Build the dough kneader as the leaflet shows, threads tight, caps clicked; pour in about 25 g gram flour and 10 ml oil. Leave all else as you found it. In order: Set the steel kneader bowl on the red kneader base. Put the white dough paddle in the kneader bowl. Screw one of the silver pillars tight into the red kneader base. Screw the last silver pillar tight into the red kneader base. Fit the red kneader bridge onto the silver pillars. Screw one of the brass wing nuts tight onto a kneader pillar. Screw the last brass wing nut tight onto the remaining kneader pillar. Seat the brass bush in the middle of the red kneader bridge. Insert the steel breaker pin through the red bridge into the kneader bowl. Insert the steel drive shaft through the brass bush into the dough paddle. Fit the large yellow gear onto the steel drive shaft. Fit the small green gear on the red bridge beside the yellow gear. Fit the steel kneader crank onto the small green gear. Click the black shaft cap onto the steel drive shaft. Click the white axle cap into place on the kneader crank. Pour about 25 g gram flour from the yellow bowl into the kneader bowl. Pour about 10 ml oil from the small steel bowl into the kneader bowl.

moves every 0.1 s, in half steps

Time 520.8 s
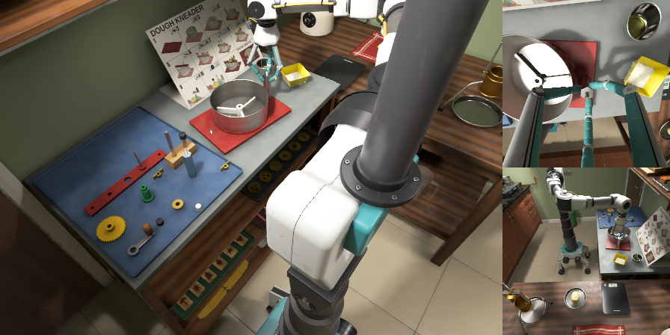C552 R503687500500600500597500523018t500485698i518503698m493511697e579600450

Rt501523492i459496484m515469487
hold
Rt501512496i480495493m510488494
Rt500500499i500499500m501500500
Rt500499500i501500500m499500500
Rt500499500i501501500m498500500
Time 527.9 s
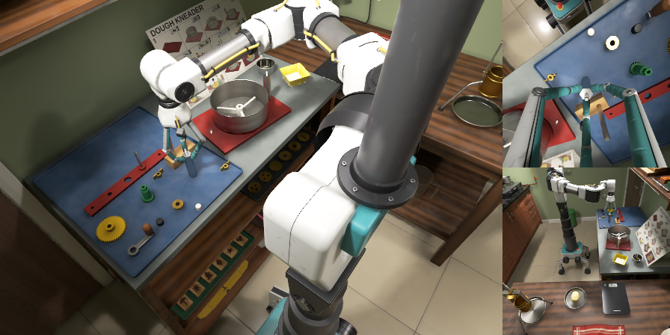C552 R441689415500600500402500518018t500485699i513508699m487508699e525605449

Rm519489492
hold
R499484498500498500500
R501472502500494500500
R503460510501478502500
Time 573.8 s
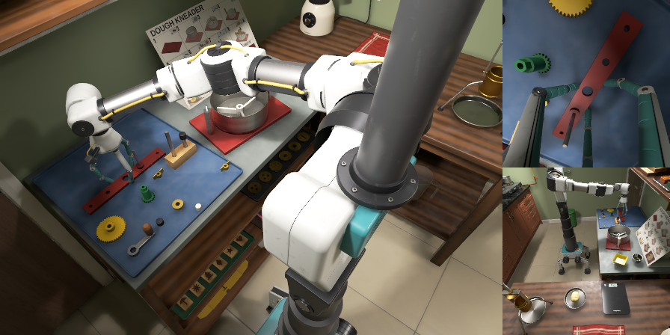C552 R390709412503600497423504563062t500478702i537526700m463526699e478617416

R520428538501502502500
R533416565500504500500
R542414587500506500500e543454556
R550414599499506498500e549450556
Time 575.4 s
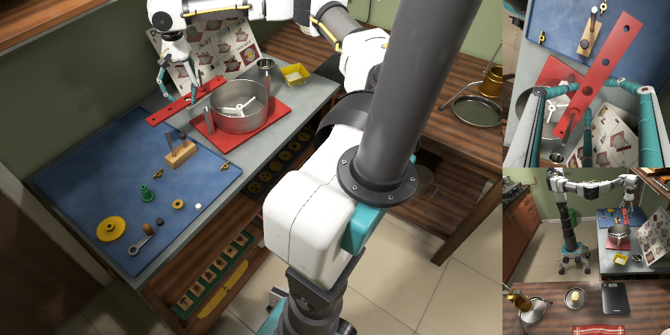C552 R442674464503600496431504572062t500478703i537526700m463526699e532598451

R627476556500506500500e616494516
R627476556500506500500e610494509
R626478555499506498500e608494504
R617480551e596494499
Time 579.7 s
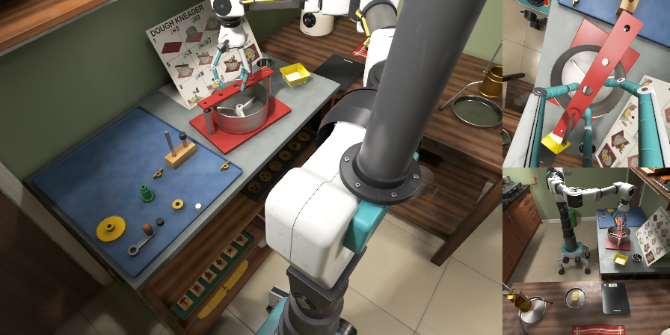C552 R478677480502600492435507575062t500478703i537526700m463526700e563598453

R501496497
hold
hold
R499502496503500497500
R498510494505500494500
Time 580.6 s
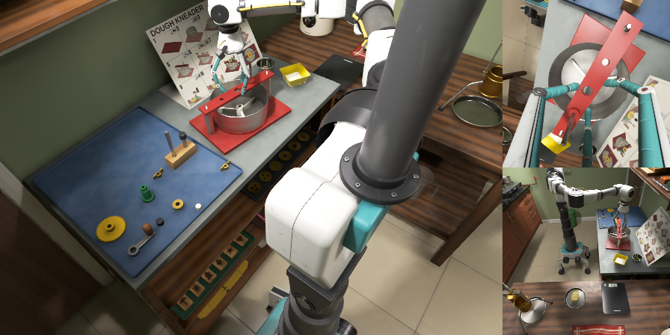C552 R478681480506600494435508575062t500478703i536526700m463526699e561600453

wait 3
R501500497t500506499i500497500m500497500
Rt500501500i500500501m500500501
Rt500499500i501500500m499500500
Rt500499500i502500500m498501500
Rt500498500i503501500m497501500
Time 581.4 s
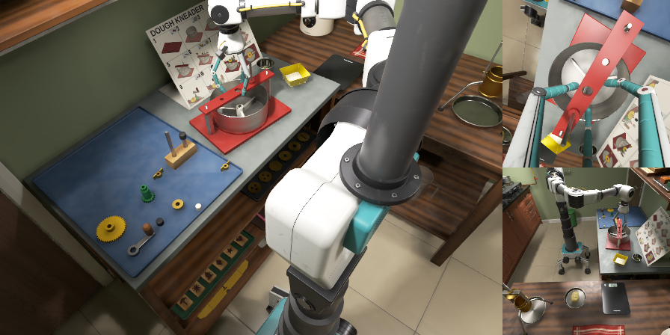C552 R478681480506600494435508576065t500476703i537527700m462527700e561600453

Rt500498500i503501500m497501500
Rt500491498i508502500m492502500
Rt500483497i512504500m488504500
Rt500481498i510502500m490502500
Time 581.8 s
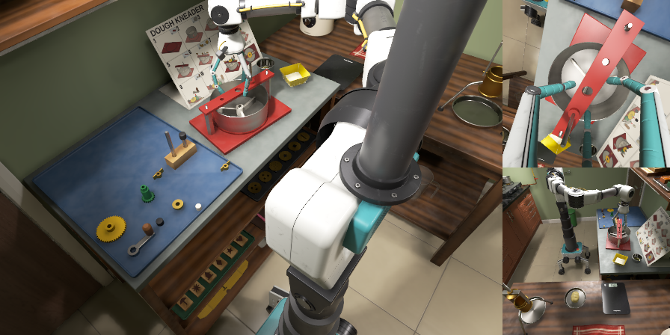C552 R478681480506600494435508576084t500465701i546529700m453530700e561600453

Rt500489499i504500500m496500500
R499488496i499498499m501498499
R499476496t500500499i497498499m503498499
R498462486501488502500i497498500m503498500
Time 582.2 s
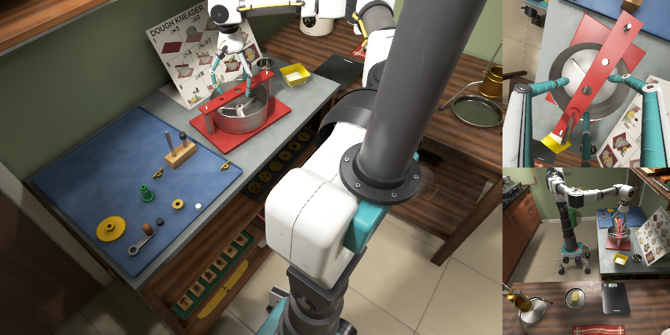C552 R478680480506600494435508576093t500454700i548528699m451529699e561600453

R496454466499468503500i497498500m503498500
R490456440497442505500i496498500m503498500e515482500
R486466414498416507500i496497500m504498500
R483480399498400507500i496497500m504497500
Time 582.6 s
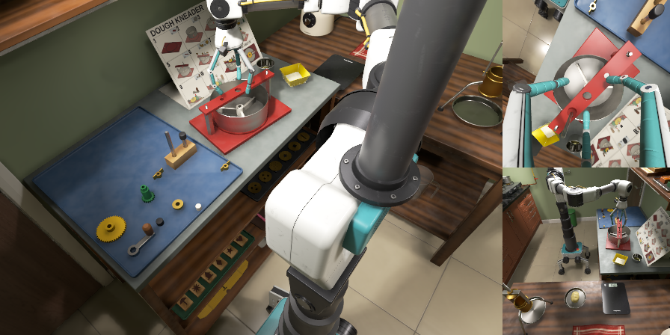C552 R477674474505600495421507561088t500454699i545526699m454527699e562597453

R482488390498390507500i496498500m504497500
R480498391497388505500i496498500m504498500
R481510395497388505500m503498500e492504500
R483522399497388505500
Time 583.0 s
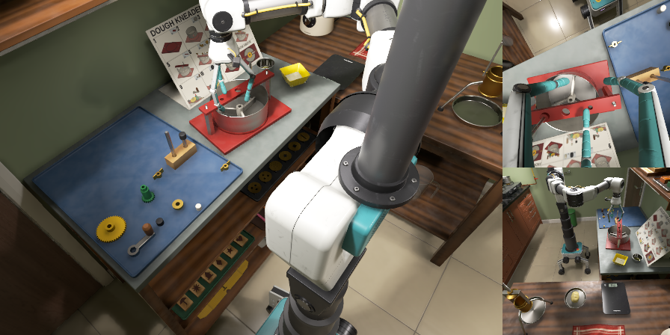C552 R473673455504600497400504495080t500454699i540523699m459523699e562598453

R484534402497388505500
R484546402497388505500
R483556407499388504500
R484562409500388506500e481528500
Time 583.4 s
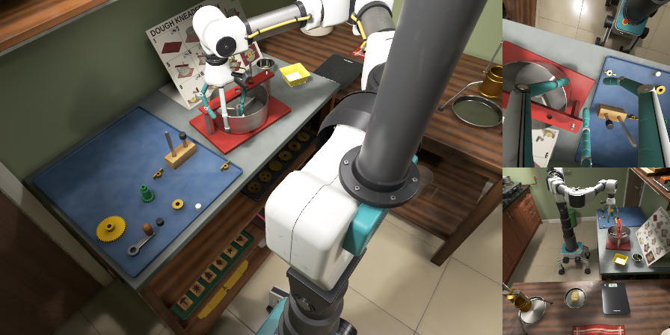C552 R470680439502600498423501436079t500454699i539523699m460523699e559601453

R486566410499386504500e475526500
R486568414499390504500e470526499
R487572420501398504500
R488568437501422504500
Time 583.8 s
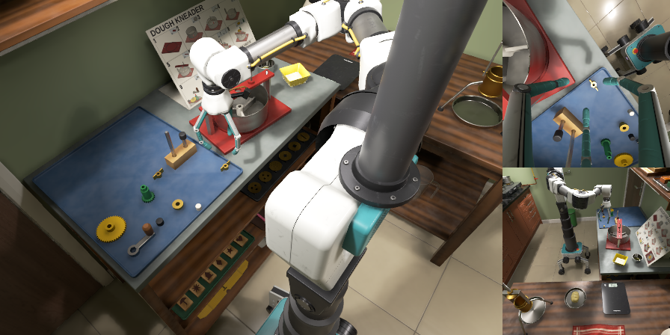C552 R468690427501600499470500405079t500454699i539523699m460523699e553605453

R493558458501450502500
R498540480
R500522494
R501510497
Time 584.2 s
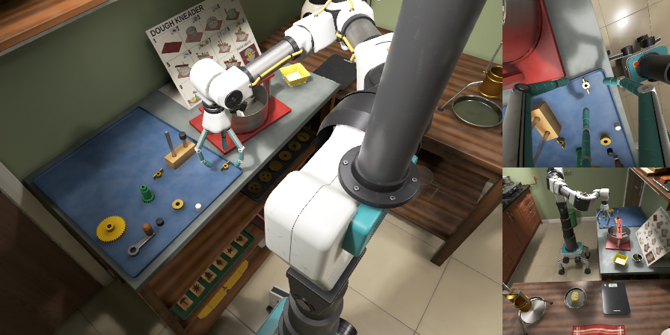C552 R467700421500600500498500400079t500454699i539523699m460523699e550609453

hold
hold
hold
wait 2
R498500482500510500500t500505500i495497500m505497500
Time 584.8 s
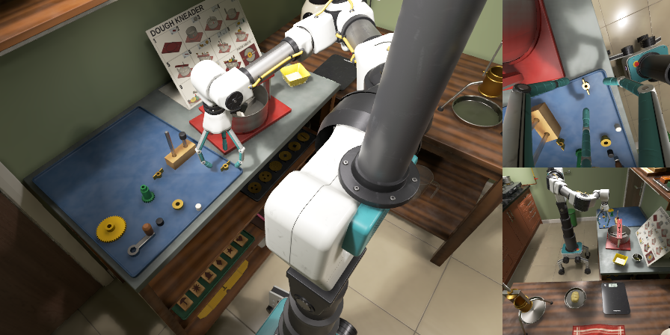C552 R467701421500600500498500400078t500454699i539523699m460523699e551610452

R496504468500522500500t500511500i490494500m510495500
R494512460500528500500t500512500i490494500m510494500
R493516464500526500500t500512500i490494500m510494500
R497514476500518500500t500504499i494497499m505497499
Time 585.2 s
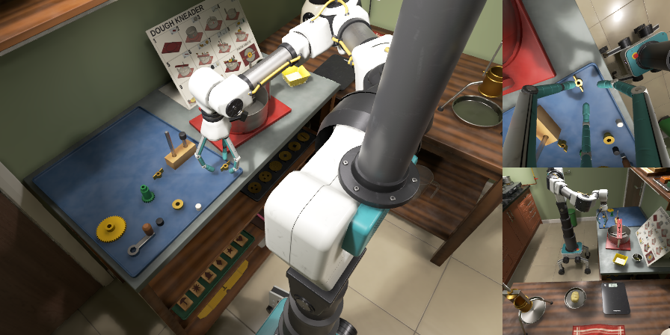C552 R466703415500600500484500401048t500470699i526515700m473515699e548612452

Rt500518495i477487493m523487493
Rt500503500i497498500m503499500
Rt500507499i491494498m509495498
Rt500494503i509505504m492505504
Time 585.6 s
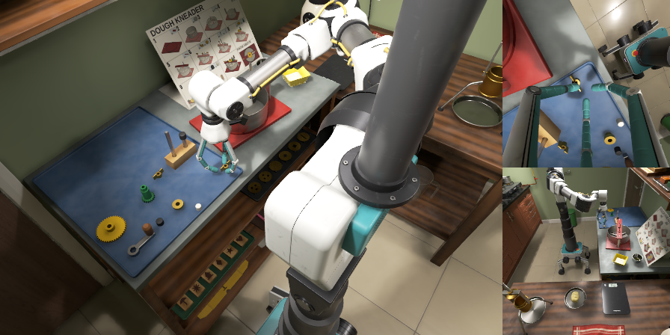C552 R466704414500600500481500402028t500477698i516509697m483510697e547613452

Ri507504502
hold
hold
R501504497
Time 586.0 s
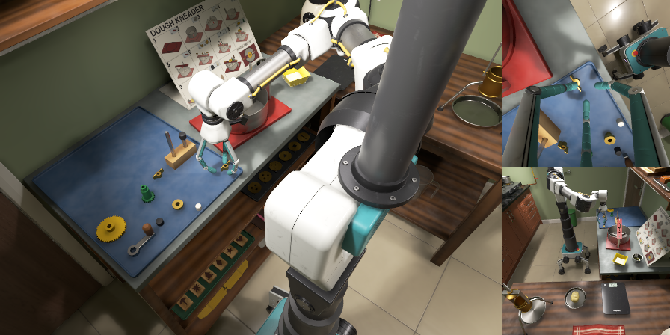C552 R466704414500600499481499402040t500474700i523513699m478513700e547613452

R501512497
R501520497
R499522496
R492514494
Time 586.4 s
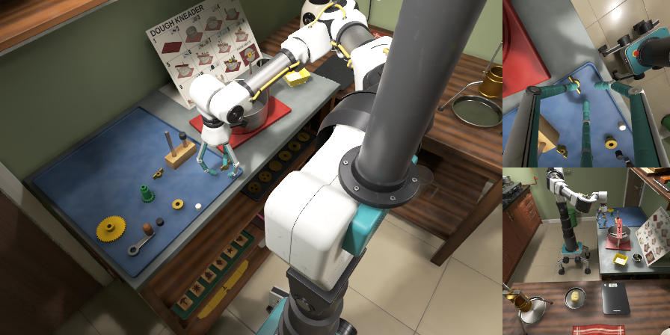C552 R466707414500600499481499402039t500474700i523513699m478513700e547614452

R487506492
R482504491
R478502490
R478502490
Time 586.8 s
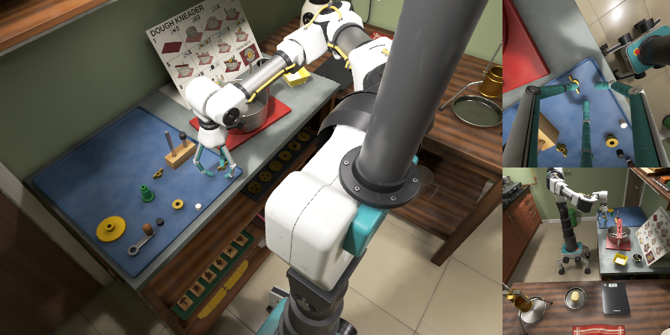C552 R463707414500600500481500402040t500474699i523513699m478513700e544615451

R478500490
R485492492
R492482494
R497472497
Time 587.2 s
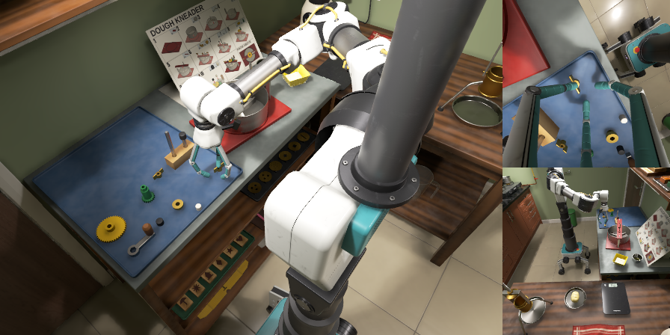C552 R461706413500600500481500402040t500473700i523513699m478513700e541615451

R501466497e506476505
R501474496e506480505
Re505488503
hold
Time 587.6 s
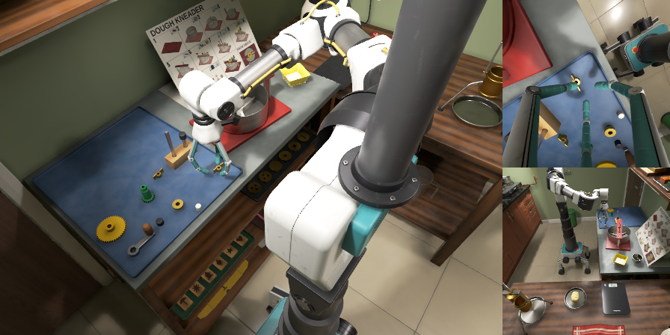C552 R461702413500600499481499402040t500473700i523513699m478513700e542612452

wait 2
R501490510
R505486523
R506492534500498500500
R509504535
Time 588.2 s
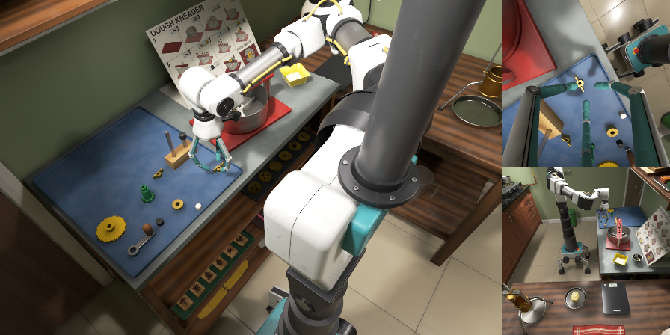C552 R461701415500600499482499402040t500473700i523513699m478513700e544611452

R505510523
hold
hold
R499500498
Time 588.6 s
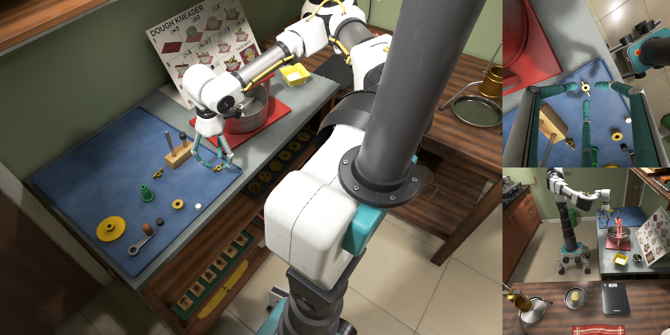C552 R462703419500600499482499402040t500473700i523513699m478513700e545611452

hold
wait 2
R499502498502506499500
R499510498502512499500
R499522498500514500500
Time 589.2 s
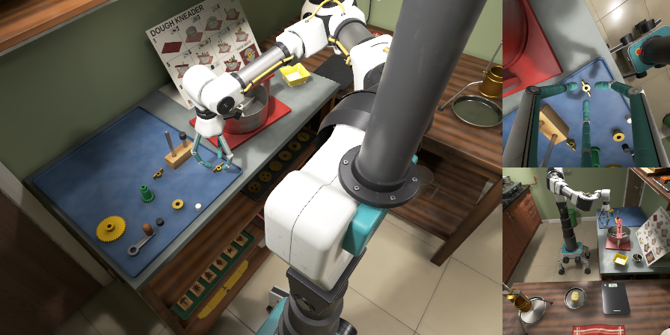C552 R462703419500600500480500402040t500473700i523513699m478513700e545612452

R501530497500512500500
R501530497
R501524497
R501514497500502500500
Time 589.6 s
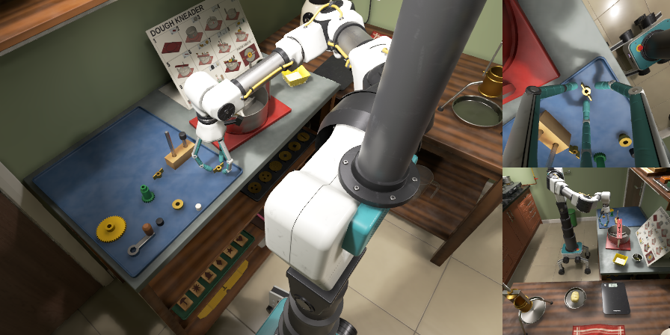C552 R462708419500600500475500403040t500473700i523513699m478513700e545615451

hold
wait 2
R499498496
hold
hold
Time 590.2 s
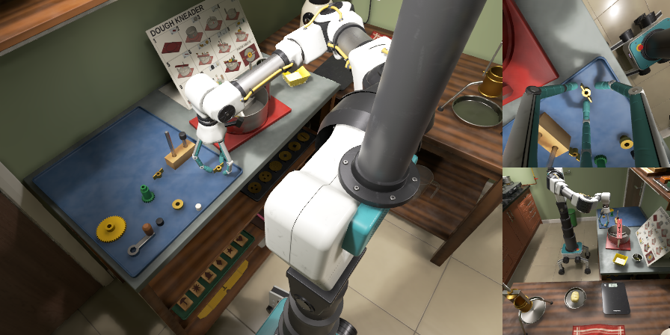C552 R462710419500600499474499403040t500473700i523513699m478513700e545615451

hold
Rt500503500i498499500m503498500
Rt500509500i493496500m508495500
Rt500512500i490494500m511493500
Rt500512500i490494500m511493500
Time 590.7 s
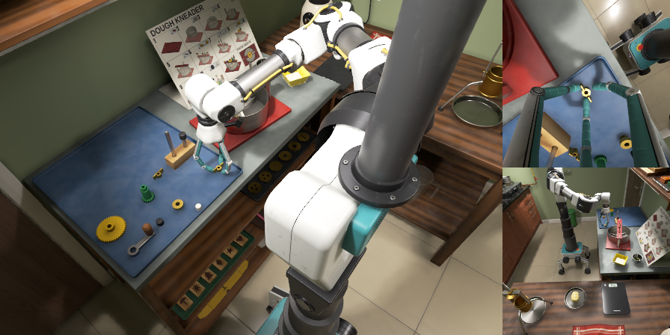C552 R462710419500600499474499403027t500480700i519511699m483510700e545615451

Rt500505500i491495500m505497500
Ri499500499m502499499
Rt500506498i493496497m508496497
Rt500512495i487492494m515492493
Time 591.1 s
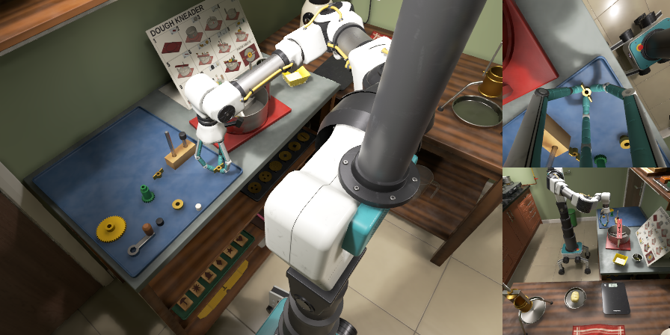C552 R462710419500600499474499403014t500487700i513507699m489506700e545615451

Rt500515494i482490493m519489492
Rt500513495
R501494497i482489493
R502482499
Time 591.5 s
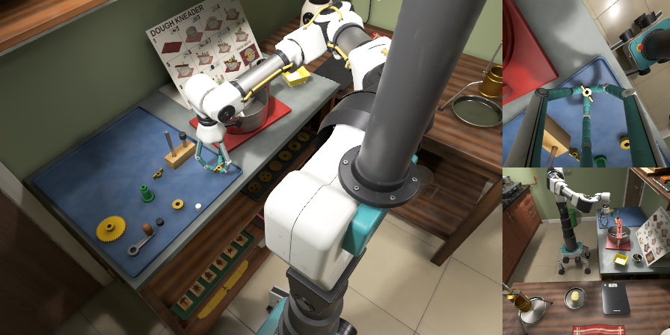C552 R462710419500600499474499403012t500489699i512508699m490506699e545615451

R505468503501498502500m516489493
R521452519501490502500
R539442538500480500500
R561436560500468500500
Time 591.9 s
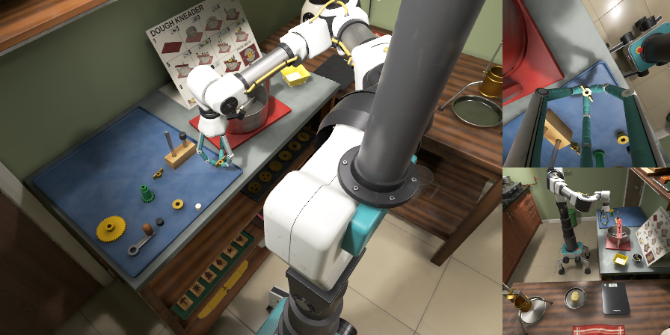C552 R463705421499600500477499403012t500488699i512507699m491506699e549612452

R575436577500462500500
R586438586500456500500e612452496
R589440589502456499500e612456490
R589440589501454497500e608460485
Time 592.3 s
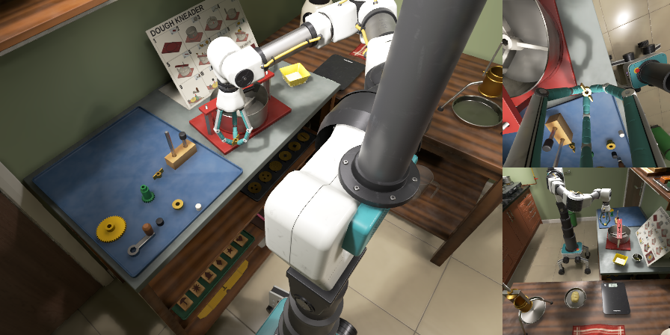C552 R477693436499600499502500400012t500488699i512507699m491506699e567604452

R589440589501454497500e607466479
R587440590499454498500e599470475
R585440591500454500500
R581440596500454500500
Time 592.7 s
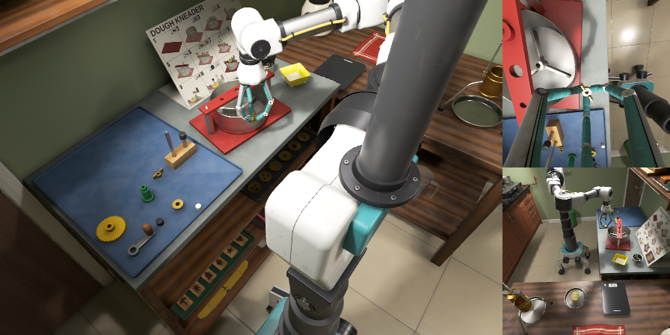C552 R490685450500600499525499403012t500488699i512507699m491506699e583599448

R570442602502452499500
R554444611502452499500i484488493m516488493
R535446619502450499500
R514450625502452499500
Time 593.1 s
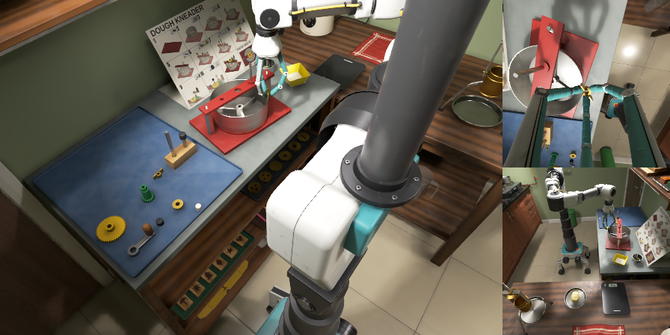C552 R502675470499600499553500415012t500488699i512507699m491506699e591597445

R498454626502452499500
R491462616502458499500
R489472598502464499500e452488519
R494492567502476499500
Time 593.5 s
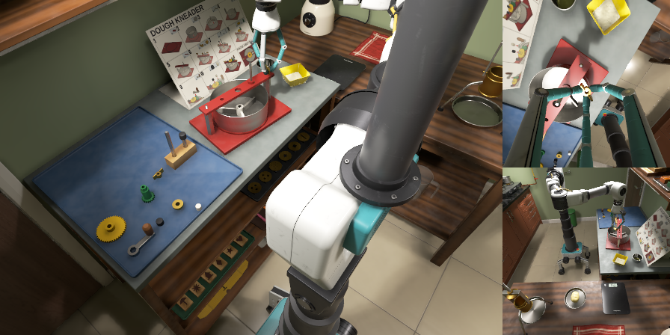C552 R502669490500600499572499431012t500488699i512507699m491506699e584596448

R495508537502486499500
R498516515
R499512503
R501506497
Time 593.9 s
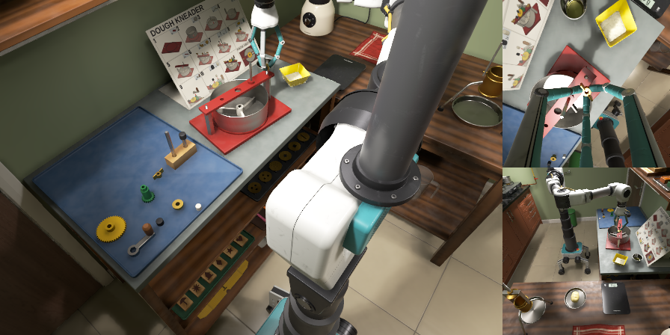C552 R501671496500600499576500435012t500488699i512507699m491506699e581595449

R501502496
R501502496
hold
Ri483489492m515488493
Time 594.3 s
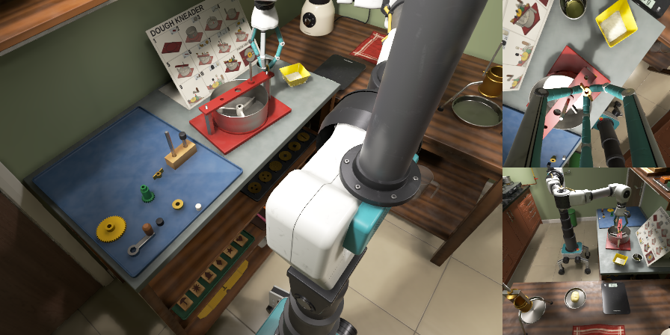C552 R501671496500600500576500435012t500488699i512507699m491506699e581595449

hold
hold
hold
hold
R502502508496498501500
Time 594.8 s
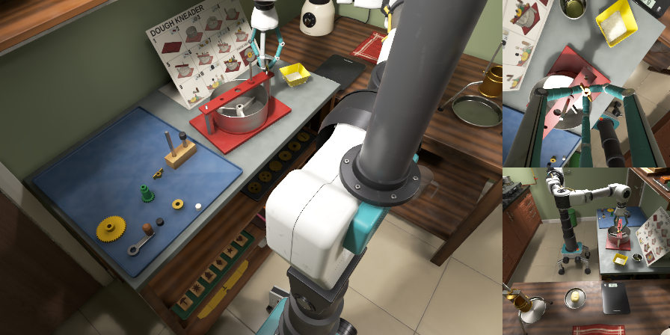C552 R501671496500600500576500435012t500487699i511507699m490505699e581595449

R504510520492498502500
R507516529490500503500i485488493
R507516529490500503500
R504512520
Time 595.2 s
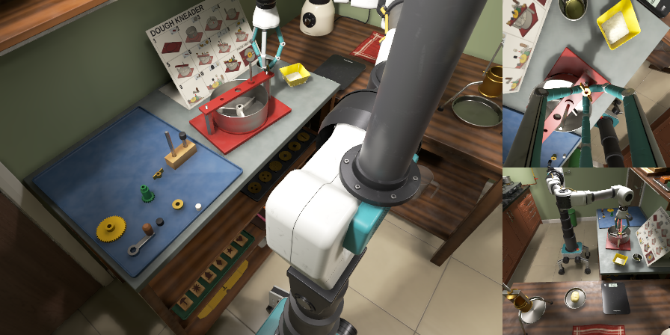C552 R502674500499600495577498436012t500487699i512506699m490505699e579596450

R503508510
R502506499
R501506497
R501506496
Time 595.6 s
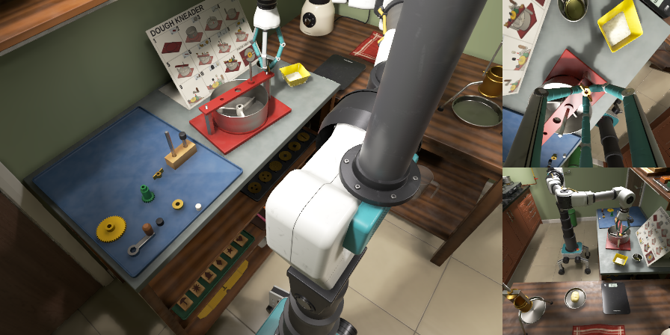C552 R502676501498600493577497436012t500487699i512506699m490505699e578596450

R501508496
hold
hold
R499498498
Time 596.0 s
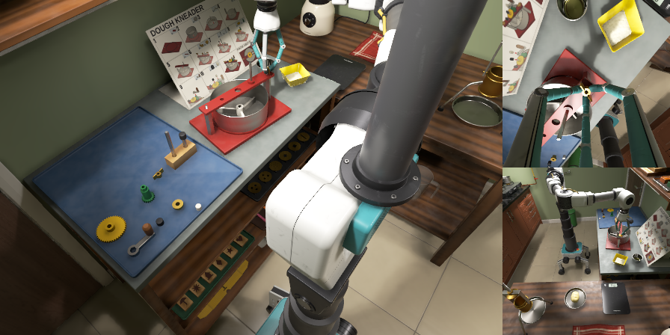C552 R502677501498600493577497436012t500487699i512506699m490505699e577597450

hold
hold
R499500498t500515495i483488492m517487492
R500502500t500516495i482487492m519486491
